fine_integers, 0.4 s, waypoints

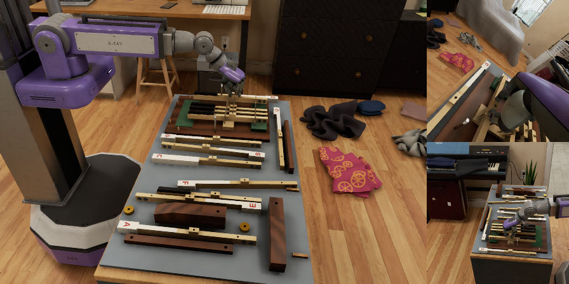R 653 80 80, 1 3 -100, 100 0 1, 2, tips 16 32 121, 15 65 123, 7 33 70, -8 29 64, -17 31 56. Base. Camera 697 -987 663, -9 79 -61, 99 12 0
65262,7972,7981,-22086,-22116,-479,182,1598,3203,12131,1530,6519,12252,677,3250,7025,-770,2904,6412,-1700,3124,5623,0,0,0

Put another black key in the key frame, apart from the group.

65310,7980,7207,-22093,-22111,-479,0,1819,5021,11423,1840,4527,11714,673,3250,7011,-792,2878,6381,-1660,3126,5679,-4,9,-4
